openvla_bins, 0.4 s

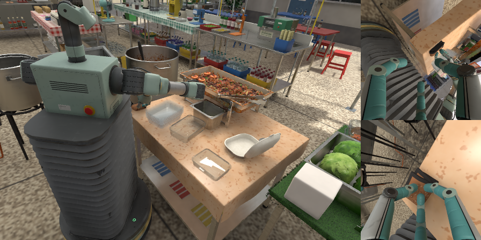R -265 -102 1402, -39 43 81, 49 84 -22, 16, tips 0 -16 147, 14 8 147, -14 8 147. L -490 -186 1406, 68 72 11, 60 -64 48, 66, tips 0 41 147, 35 -20 146, -35 -20 147. Camera 1449, 5 -83 -56

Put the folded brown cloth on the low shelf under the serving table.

113 123 133 138 103 122 31 128 128 128 128 128 128 128 128 128 166 139 150 117 175 98 118 128 128 128 128 128 128 128 128 128
